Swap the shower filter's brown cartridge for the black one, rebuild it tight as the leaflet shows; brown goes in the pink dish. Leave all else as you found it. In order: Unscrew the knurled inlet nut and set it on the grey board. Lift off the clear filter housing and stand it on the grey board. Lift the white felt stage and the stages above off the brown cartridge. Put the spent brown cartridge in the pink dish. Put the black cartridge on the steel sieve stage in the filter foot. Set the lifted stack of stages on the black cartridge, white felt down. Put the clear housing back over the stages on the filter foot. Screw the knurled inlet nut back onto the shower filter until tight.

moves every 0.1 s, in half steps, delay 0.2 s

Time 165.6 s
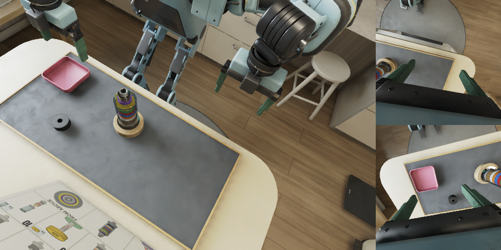C561 R438616362501600500587500450110e391572423 L551610328500600501587500451110e607569379

hold
R500488500
R500470500
R500452500
R500442500
R500446502
R500458500
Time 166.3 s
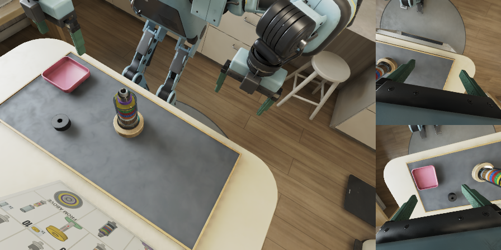C561 R438607362501600500587500450110e393568424 L551610328500600501587500451110e607569379

R500476500
hold
hold
hold
B500502500
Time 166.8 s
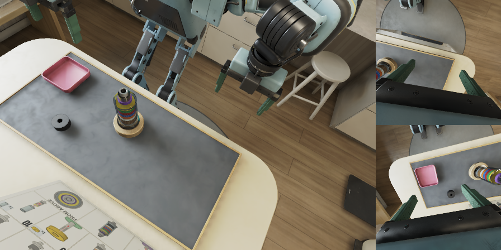C561 R438601363501600500587500450110e394565424 L551610328500600501587500451110e607569379

B501506500
B502512500
B504519500
B505524500
B505529500
B506532500
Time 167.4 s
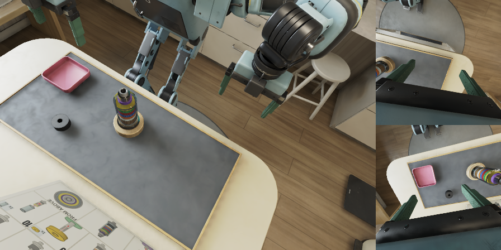C561 R443601359501600500587499450110e400565419 L556610325500600500587500451110e613569374

B506534500
B506535500
B506536500
B507535500
B506532501
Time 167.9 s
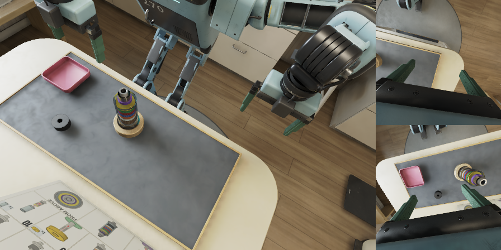C561 R457601347501600500587500450110e414565407 L569610313500600501587500451110e627569362

B505529501
B505525500
B504520500
B503514500
B501507500
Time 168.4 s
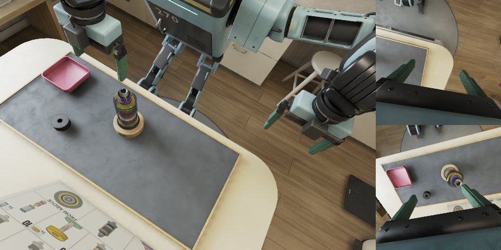C561 R469601336501600500587500450110e426565397 L582610302500600501587500451110e638569353

hold
hold
hold
hold
hold
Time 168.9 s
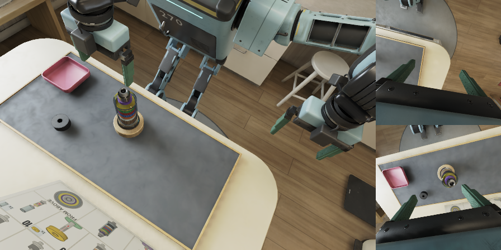C561 R471601335501600500587500450110e427565396 L584610301500600500587500451110e640569352

hold
hold
E493500
E472502
E440504
E407506
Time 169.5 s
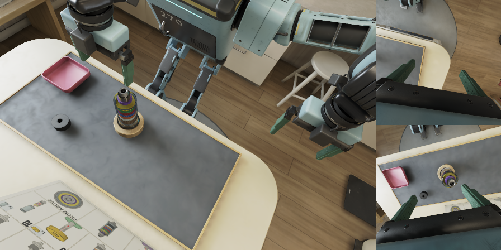C561 R471601335501600500587500450110e427565396 L584610301500600501587500451110e640569352

E384508
E377508
E388508
E417506
E452503
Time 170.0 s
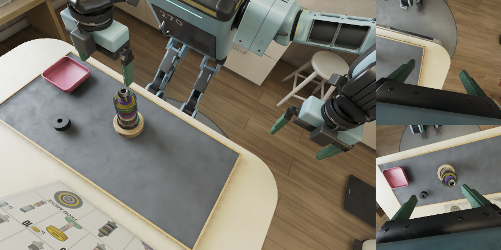C561 R471601335501600500587500450110e427565396 L584610301500600501587500451110e640569352

hold
hold
hold
hold
hold
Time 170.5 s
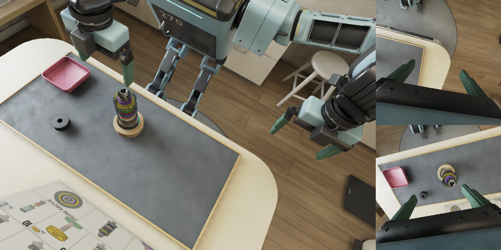C561 R471601335501600500587500450110e427565396 L584610301500600501587500451110e640569352

hold
R502506499500512500460 L483502504507490502474
R505512496500522500460 L467504510514480504500
R509514495500530500460 L455506512518476506500
R512512492500532500460 L451508513519472507500
R516510491498534501470 L446508514519470507500
R515508490498534501500 L446506514519470507500
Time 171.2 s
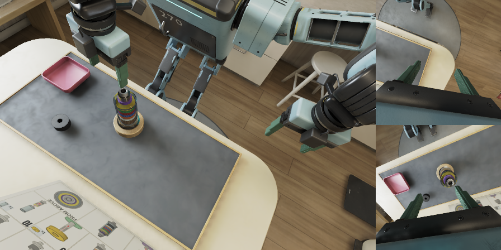C561 R473604334501600500575500434066e428565395 L575611303495599512594509467084e634563349

R515506490500534500500 L446506514521470506500
R518506490500534500500 L446506514521470506500
R519506489500532500500 L446506514521470509500
R519504489500532500500 L447506512521470509500
R518502490499528498500 L447506512519470507500
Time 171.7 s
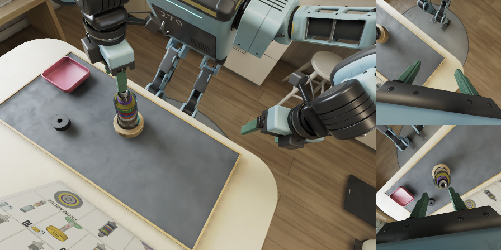C561 R477605331500600500551500414050e433565393 L561613307484595528598517497084e626558344

R512502492499528498500 L445506513519470507500
R505502496500556500500e510486502 L445504513519470507500
R502500499500590500500 L445504513522468507500e487510482
R500500500498606501500 L447504512522470507500e493522480
R501500502500610500500 L447506512521470509500e496528480
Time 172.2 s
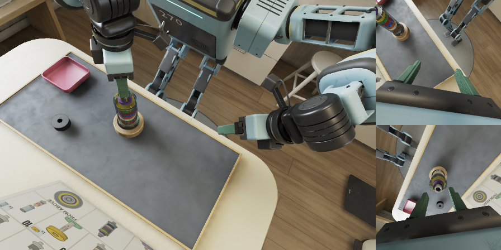C561 R480606329500600500505500400050e436562392 L546614310469587538594520528084e620557340

R500500500499610498500 L445504510519470507500e498526483
R500500500499610498500 L444504511519470507500e498526483
R500500500500610500500 L444504511519470507500e498526483
R500500500500610500500 L447504512521470506500e500526484
R500500500498610501500 L447504509522468507500e500528484
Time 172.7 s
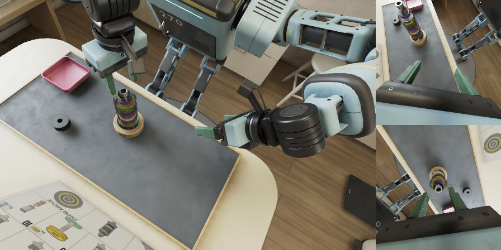C561 R480606329500600500418500443050e438558394 L531615313453577543580518557084e619564335

R501500502498610501500 L446504507521468509500e498526486
R501500502500610500500 L447504509519470507500e497524487
R500500500499610498500 L445504510519470507500e497524487
R500498500499610498500 L446504507521470509500e497524487
R500498500500610500500 L448504507519470507500e495522488
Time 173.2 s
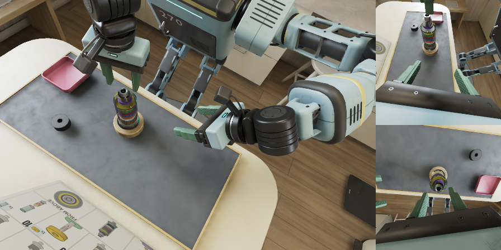C561 R480606329500600500409500541050e441552397 L517617315436566541560509580084e618570331

R502500499500610500500 L458504507515476505500e497522490
R501500502500610500500 L470502505512482505500e498522491
R501500502500608500500 L483500502e500514494
R500500500500602500500 L494500500501496502500
R500500500500566500500 L500500500
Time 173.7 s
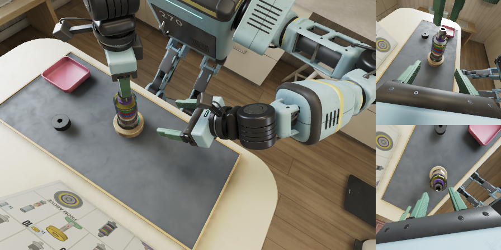C561 R480606329500600500487500599050e447547399 L507617317426558535543500590084e617575328

hold
hold
hold
R499516498500500500497
R497532497500500500497e484518490
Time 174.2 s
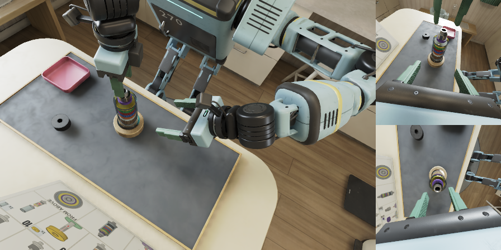C561 R480606329500600500516500599050e448545400 L507617317426557535543500590084e617575328

R496540498e474528488
R497538500e474528488
R500534500e480524489
R500526500498500501500e485518492
R500516500
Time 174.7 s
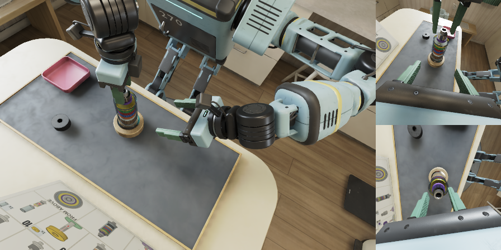C561 R480615329500600501516499599047e443551397 L507617317426557535543500590084e617575328

R500506500
hold
R500500500500500500469
hold
hold
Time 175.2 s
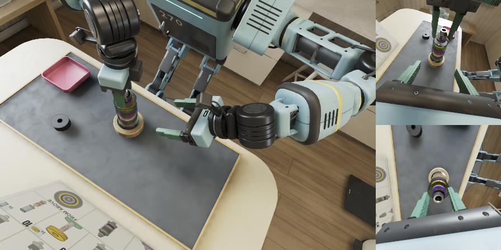C561 R480617329500600500516500599043e442552396 L507617317426557535543500590084e617576328

hold
hold
hold
R500500500500454500500e478526490
R500500500500408500500
R499500498502390499500
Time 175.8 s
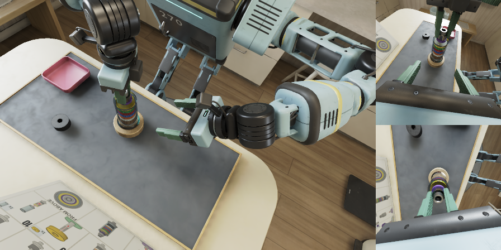C561 R480617329499600500503500600027e440554396 L507617317426557535543500590084e617576328

R499500498503388500500
R500500500501388502500
R499500498501388502500
R497500500501386502500
R497500500501388502500
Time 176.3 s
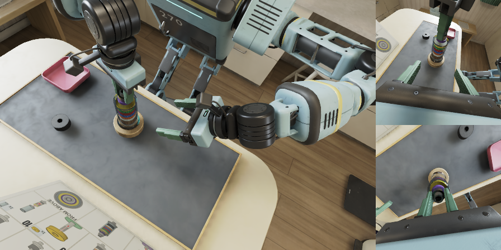C561 R480617329500600500416500554027e436562393 L507617317426557535543500590084e617576328

R497500500501388502500
R497500500501388502500e499512493
R497500500501390502500
R497500500500392503500
R497500500500392503500e499510496
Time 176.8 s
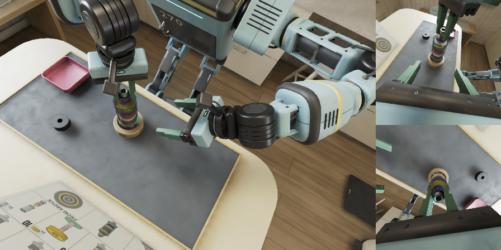C561 R480617329501600500410501455027e433567392 L507617317426557535543500590084e617576328

R497500500500390503500
R497500500500388503500
R496500498500388503500
R496500498500388503500e500508497
R496500498500386503500
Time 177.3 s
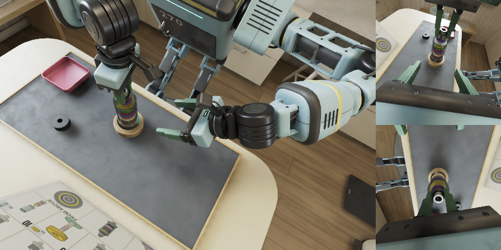C561 R480617329501600500491500400027e432571390 L507617317426557535543500590084e617576328

R496500498500388503500
R496500498500388503500
R496500498500388503500
R497500497500388503500
R497500497500388503500
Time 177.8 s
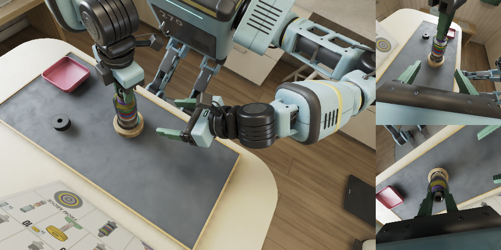C561 R480617329501600501582499442027e432575389 L507617317426557535543500590084e617576328

R496502498500392503500
R496502498500420503500
R497502500500458503512
R499502498500484503500
R499502498500494503500
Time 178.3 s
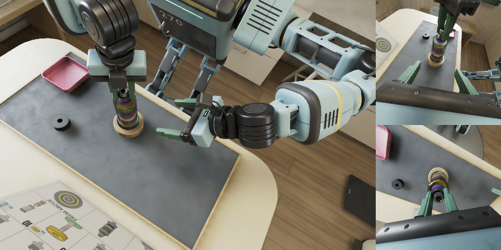C561 R480617329501600501599499517030e432578388 L507617317426557535543500590084e617576328

hold
R500498500498506501500e500490503
R500500500498540501500e500490503
R500500500500580500500
R501500502499602498500
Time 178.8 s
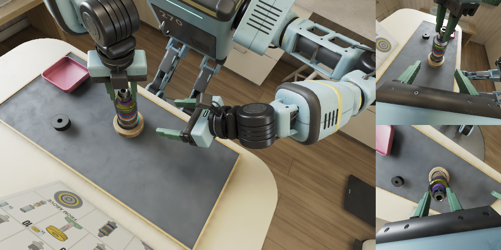C561 R479617329500600500600500508039e432577388 L507617317426557535543500590084e617575328

R500498500499606498500e500484506
R500500500499606498500
R500500500500608500500
R500500500500608500500
R502500499499606498500
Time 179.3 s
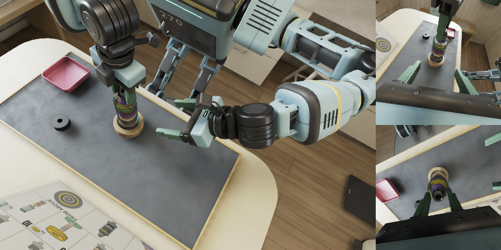C561 R480617329500600500563500423039e432574389 L507617317426557535543500590084e617576328

R500500500499606498500e501480507
R498500501500606500500
R501500502500608500500
R503500500500608500500
R500500500497606500500
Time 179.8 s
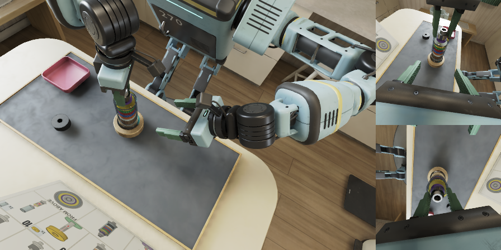C561 R480617329500600500470500405039e433569391 L507617317426557535543500590084e617576328

R500500500497606500500
R500500500500608500500e507480508
R500500500500608500500
R500498500500606500500
R500500500499606498500
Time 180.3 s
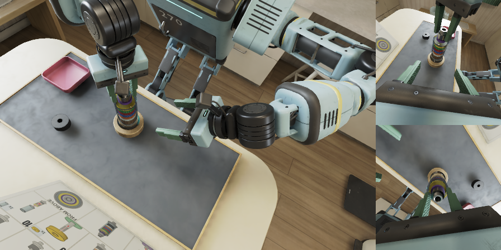C561 R480617329500600500404500473039e434565392 L507617317426557535543500590084e617576328

R500500500499606498500e509476508
R500500500500606500500
R501498502500608500500
R500500500500606500500
R500500500500606500500
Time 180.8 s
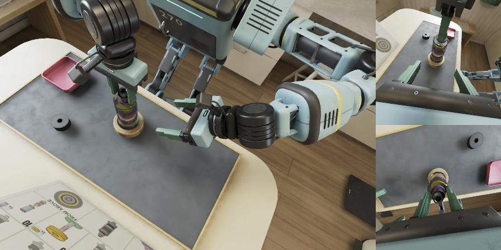C561 R480617329500600500424500565039e437559394 L507617317426557535543500590084e617576328

R500500500500606500500
R501500502498608501500e519472510
R503500500498608501500
R502500499500606500500
R500500500499602498500
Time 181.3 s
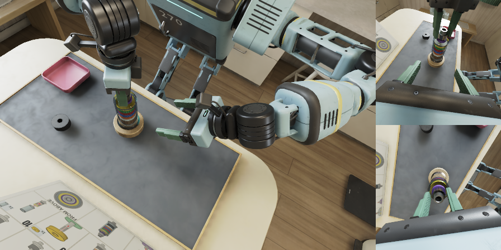C561 R480617329500600500513500599039e441553396 L507617317426557535543500590084e617575328

R500498500499566498500
R498500501500526500500
hold
R500500500500500500477
hold
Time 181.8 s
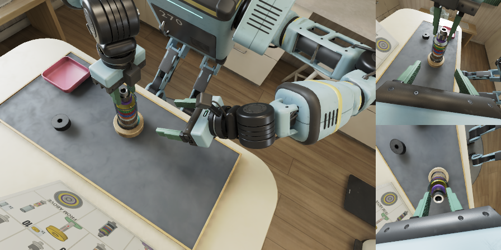C561 R480617329500600500559500581039e444551397 L507617317426557535543500590084e617575328

hold
hold
hold
hold
R500500500500452500500
R500500500500406500500
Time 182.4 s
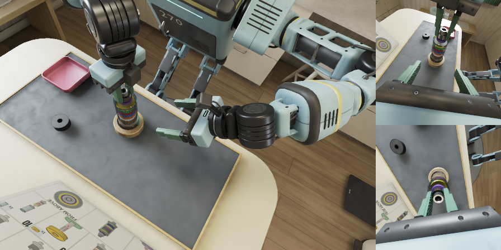C561 R480617329500600500559500581027e443551397 L507617317426557535543500590084e617575328

R499500498501388502500e474536485
R499500498501388502500
R499500498500388500500
R499500498500388500500
R499500498501386502500
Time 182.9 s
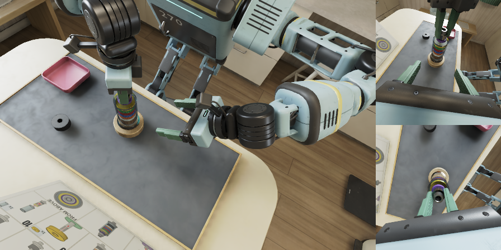C561 R480617329500600500468500595027e438558394 L507617317426557535543500590084e617576328

R497500500501388502500
R497500500500388500500
R497500500501386502500
R499500498501386502500
R497500500500388503500
